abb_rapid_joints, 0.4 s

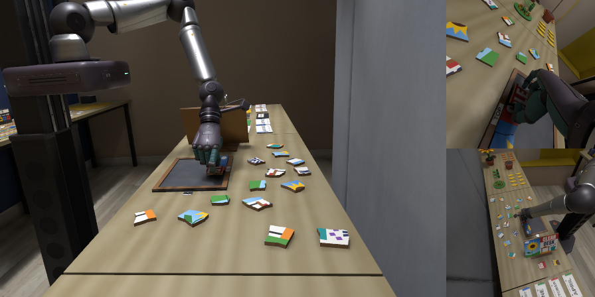R joints -41 81 -38 103 18 20 101, 447 -70 23, 0 0 -100, -3 -100 0, 24, tips 16 20 107, 17 73 108, 6 45 62, -10 43 56, -22 42 51. Torso joints 796. Base. Camera 580 -870 319, -13 95 -27, 99 11 -7
MoveAbsJ [-40.7,80.8,-38.4,103.0,17.7,19.8,100.9], vmax, fine, tool0;
g_MoveTo 24.5;
Set_thumb [16.4,19.7,106.7];
Set_index [16.7,73.2,107.7];
Set_middle [6.1,45.1,62.2];
Set_ring [-10.1,43.3,55.5];
Set_little [-21.9,41.7,51.0];
Set_torso [796.1];
Set_base [0.0,0.0,0.0];

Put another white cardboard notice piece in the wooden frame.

MoveAbsJ [-40.9,82.4,-38.0,101.7,18.0,19.6,101.4], vmax, fine, tool0;
g_MoveTo 9.1;
Set_thumb [16.3,26.5,104.7];
Set_index [17.7,66.1,105.5];
Set_middle [6.1,45.2,62.2];
Set_ring [-10.2,43.6,55.3];
Set_little [-21.4,41.3,51.1];
Set_base [0.1,0.0,0.0];
